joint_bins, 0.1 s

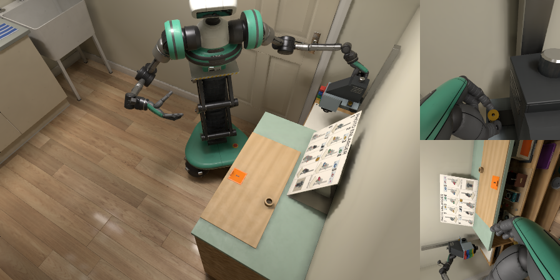R joints -10 37 30 114 115 -89 65, 346 -250 1103, -22 96 16, 71 27 -65, 96, tips 15 -12 123, 21 106 124, 4 106 125, -13 107 122, -28 104 102. L joints -19 46 64 73 60 -59 14, 275 785 955, 45 -17 -87, -42 -91 -4, 10, tips 16 -29 125, 15 -62 126, 7 -45 63, -10 -43 56, -22 -42 51. Torso joints 317. Base. Camera 1292 -201 2064, -59 7 -81, 17 98 -4

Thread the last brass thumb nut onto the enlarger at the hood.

128 128 128 128 128 128 128 255 128 128 128 128 128 128 128 128 128 128 128 128 128 128 128 128 128 128 128 128 128 128 34 128 129 128 128 128 128 128 128 128 128 128 128 128 128 128 128 128 128 128
